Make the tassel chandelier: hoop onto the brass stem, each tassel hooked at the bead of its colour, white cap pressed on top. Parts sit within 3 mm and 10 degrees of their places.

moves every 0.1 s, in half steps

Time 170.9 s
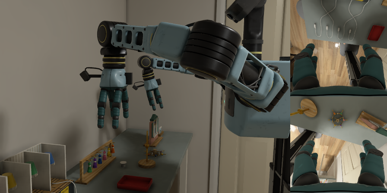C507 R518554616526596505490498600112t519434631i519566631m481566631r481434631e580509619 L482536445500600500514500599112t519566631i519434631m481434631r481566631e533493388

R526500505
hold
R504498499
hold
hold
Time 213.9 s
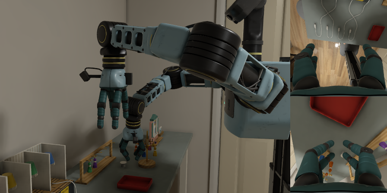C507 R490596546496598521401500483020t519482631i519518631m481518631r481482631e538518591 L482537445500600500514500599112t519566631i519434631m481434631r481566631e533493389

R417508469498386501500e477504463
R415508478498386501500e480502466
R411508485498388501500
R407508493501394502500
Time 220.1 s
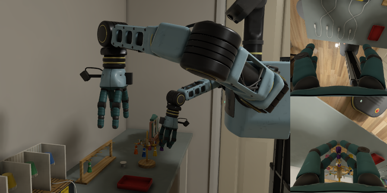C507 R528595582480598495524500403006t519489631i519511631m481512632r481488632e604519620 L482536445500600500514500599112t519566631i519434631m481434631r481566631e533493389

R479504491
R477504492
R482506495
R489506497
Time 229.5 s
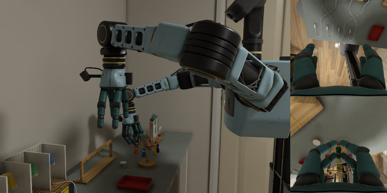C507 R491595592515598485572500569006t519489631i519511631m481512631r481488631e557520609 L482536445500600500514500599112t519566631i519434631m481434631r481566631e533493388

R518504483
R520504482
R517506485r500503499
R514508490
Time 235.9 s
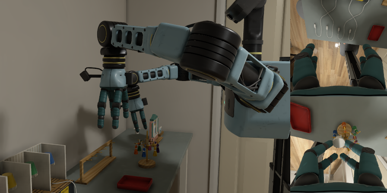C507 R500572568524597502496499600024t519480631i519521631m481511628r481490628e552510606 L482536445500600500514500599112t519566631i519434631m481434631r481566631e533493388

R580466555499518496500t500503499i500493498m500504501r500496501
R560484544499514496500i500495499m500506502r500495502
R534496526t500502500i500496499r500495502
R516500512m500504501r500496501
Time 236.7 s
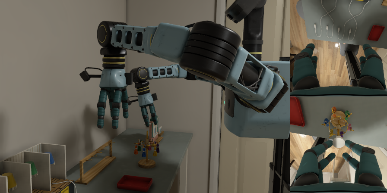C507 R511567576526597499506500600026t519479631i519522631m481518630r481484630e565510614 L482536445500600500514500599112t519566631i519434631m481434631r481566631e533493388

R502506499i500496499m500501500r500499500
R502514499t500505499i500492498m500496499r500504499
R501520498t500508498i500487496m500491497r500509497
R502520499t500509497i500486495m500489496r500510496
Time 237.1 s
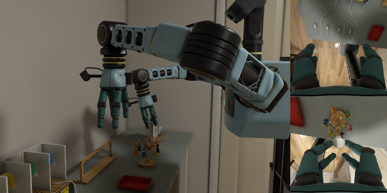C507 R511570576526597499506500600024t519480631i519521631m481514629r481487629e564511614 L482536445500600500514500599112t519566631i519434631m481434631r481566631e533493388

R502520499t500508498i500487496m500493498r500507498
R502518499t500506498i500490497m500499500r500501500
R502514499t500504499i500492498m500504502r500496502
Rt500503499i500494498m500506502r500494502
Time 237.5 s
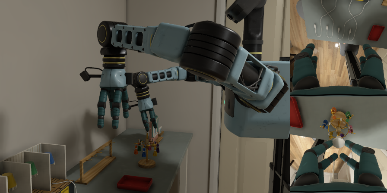C507 R511573576526597499506500600025t519480631i519521631m481511629r481490628e564512614 L482536445500600500514500599112t519566631i519434631m481434631r481566631e533493388

Ri500495499m500506502r500494502
Rt500503499i500496499m500505501
Rt500502500r500497501
Ri500496499m500501500r500499500
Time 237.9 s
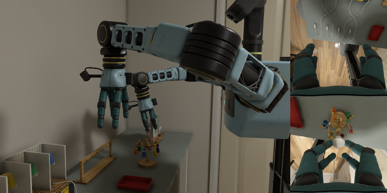C507 R511573576526597499506500600026t519479631i519521631m481516630r481485630e564512614 L482536445500600500514500599112t519566631i519434631m481434631r481566631e533493388

Rt500501500i500499500m500499500r500501500
Rt500499500i500501500m500499500r500500499
Rt500497500i500503500m500502500r500498500
Rt500495500i500505500m500504500r500495500
hold
Rt500498500i500502500m500506501r500493501
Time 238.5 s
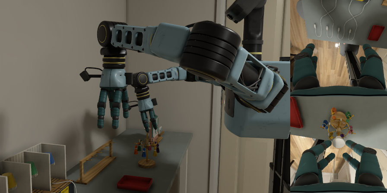C507 R511573576526597499506500600034t519475631i519526631m481519630r481482630e564512614 L482536445500600500514500599112t519566631i519434631m481434631r481566631e533493388

Rm500506501r500494501
R502496499r500495501
R502490499r500496501
R502482499
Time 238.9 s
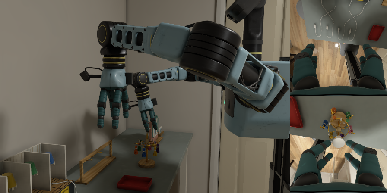C507 R511573576526597499506500600035t519474631i519526631m481524631r481476631e564512614 L482536445500600500514500599112t519566631i519434631m481434631r481566631e533493388

R502476499m500502501
R502476499m500501500
R502482499m500501500
hold
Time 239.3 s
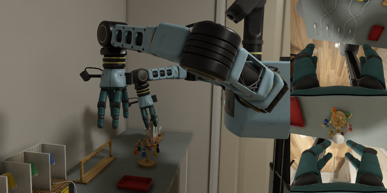C507 R511569576526597499506500600035t519474631i519526631m481525631r481475631e564511614 L482536445500600500514500599112t519566631i519434631m481434631r481566631e533493388

hold
hold
Rt500506500i500495500m500495500r500505500
hold
Rt500506500i500495500r500505500
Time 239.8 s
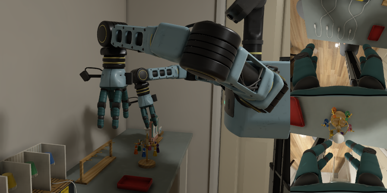C507 R511569576526597499506500600029t519478631i519523631m481522631r481478631e564511614 L482536445500600500514500599112t519566631i519434631m481434631r481566631e533493388

Rt500506500i500495500m500495500r500505500
Rt500506500i500495500m500495500r500505500
Rt500506500i500495500m500495500r500505500
Rt500506500i500495500m500495500r500505500
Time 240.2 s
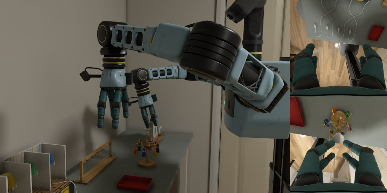C507 R511569576526597499506500600016t519485631i519518631m481517631r481483631e564511614 L482536445500600500514500599112t519566631i519434631m481434631r481566631e533493388

Rt500506500i500495500m500495500r500505500
Rt500506500i500495500m500495500r500505500
Rt500506500i500495500m500495500r500505500
Rt500505500i500495500m500495500r500505500
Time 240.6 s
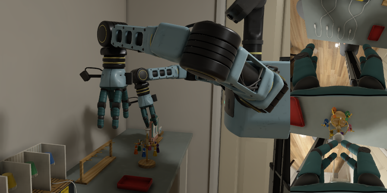C507 R511569576526597499506500600004t519492631i519513631m481512631r481488631e564511614 L482536445500600500514500599112t519566631i519434631m481434631r481566631e533493388

Ri500495500m500495500r500505500
R502500499i500495500m500495500r500505500
R502506499i500494500m500495500r500505500
R502514499t500504498i500495498m500496498r500504498
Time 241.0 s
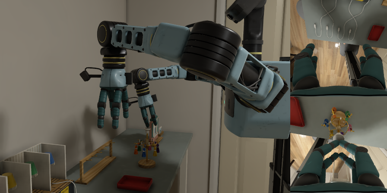C507 R511569576526597499506500600000t519495632i519508632m481507631r481493631e564511614 L482536445500600500514500599112t519566631i519434631m481434631r481566631e533493388

R502516499t500505497i500494497m500495497r500506497
R502516499t500504498m500496498r500505498
R502520501t500511495i500484492m500485493r500515492
R502522501t500517490i500473484m500475485r500525484
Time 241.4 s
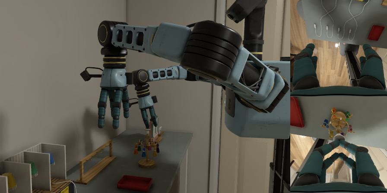C507 R511570576525597499506500600000t518496631i519508631m481506631r481494631e564511614 L483536445500600500514500599112t519566631i519434631m481434631r481566631e533493389

Rt500520488i500469480m500471480r500529480
Rm500472481
R500514500i500470481
R500506500
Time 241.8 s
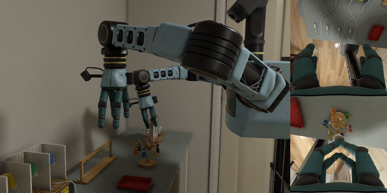C507 R511571576524597499506499600000t518497630i519507630m481505630r481495630e564512614 L483536445500600500514500599112t519566631i519434631m481434631r481566631e532493389

R502496499
R502488499
R502486499
Ri500470481r500528481
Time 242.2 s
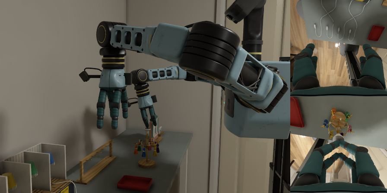C507 R511569576526597499506500600000t518498630i519507630m481505630r481495630e564511614 L482537445500600500514500599112t519566631i519434631m481434631r481566631e533493389

hold
hold
hold
hold
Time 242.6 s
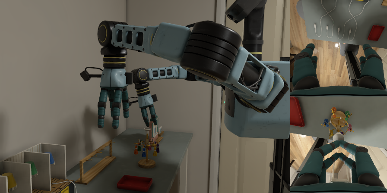C507 R511569576526597499506500600000t518497630i519507630m481505630r481495630e564511614 L482536445500600500514500599112t519566631i519434631m481434631r481566631e533493388

Rt500516491i500474484m500476484r500524484
R504492501t500510494i500480488m500482488r500519488
R509478504501500502500t500487501i500504499m500506499r500494499
R525466516500500506500t500466503i500533502m500535502r500465502
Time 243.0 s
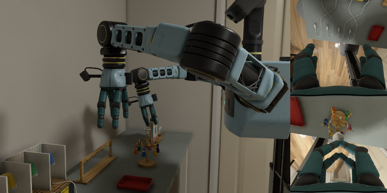C507 R511568577526597499506500600000t518497630i519507630m481506630r481495630e565511614 L482536445500600500514500599112t519566631i519434631m481434631r481566631e533493388

R551460534501500512500t500455501i500544501m500545501r500454501
R577460553500500516500i500539501m500539501r500461501
R595462567501500518500m500522499
R606466574501500518500i500508499m500508499
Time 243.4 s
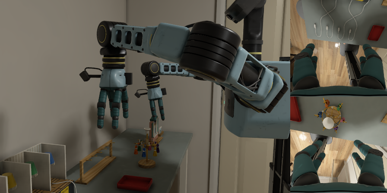C507 R522561584517599499506500600079t518452631i519547632m481547632r481453632e581511620 L482536445500600500514500599112t519566631i519434631m481434631r481566631e533493388

R606466576501500518500r500497499
R603468573501500518500t501500500
R598468568500500516500t500501500r500501500
R582474556502500514500m500499500r500501500e613536475
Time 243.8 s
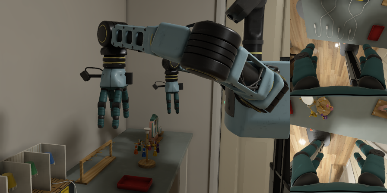C507 R539555597505600499506501600082t519451631i519549631m481549631r481451631e608517620 L482536445500600500514500599112t519566631i519434631m481434631r481566631e533493389

R564480543503500510500i500499500
R540488526502500506500t500501500r500501500
R520494513
hold
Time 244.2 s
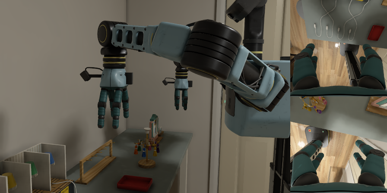C507 R547553603500600500506500600081t518451631i519549631m481549631r481451631e620521616 L482536445500600500514500599112t519566631i519434631m481434631r481566631e533493389

hold
hold
hold
hold
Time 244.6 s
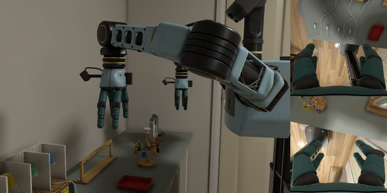C507 R548553603500600500506500600080t519452631i519548631m481549631r481452631e620521616 L482536445500600500514500599112t519566631i519434631m481434631r481566631e533493389

hold
R502500499
hold
hold
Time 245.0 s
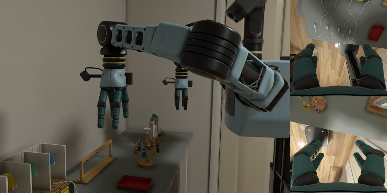C507 R548553603500600500506500600080t519452631i519548631m481549631r481452631e620521616 L482536445500600500514500599112t519566631i519434631m481434631r481566631e533493389

hold
hold
hold
hold
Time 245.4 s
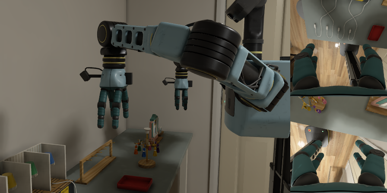C507 R548553603500600500506500600080t519452631i519548631m481549631r481452631e620521616 L482536445500600500514500599112t519566631i519434631m481434631r481566631e533493389

done
